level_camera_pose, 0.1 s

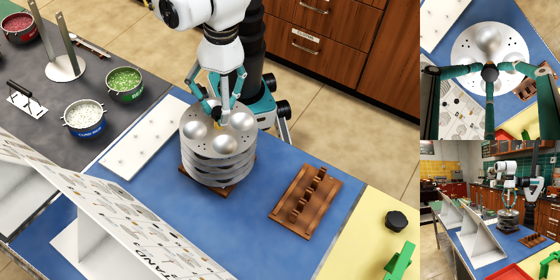R 18 689 608, 0 100 0, 94 0 -33, 28, tips 0 -20 199, 17 11 199, -18 10 199. Base. Camera 879, 0 79 62, 100 0 0
R504672402500600500594500467028t500500500i500500500m500500500 B500500500

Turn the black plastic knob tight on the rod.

R504672402500600500594500467034t500497500i503501500m497502500
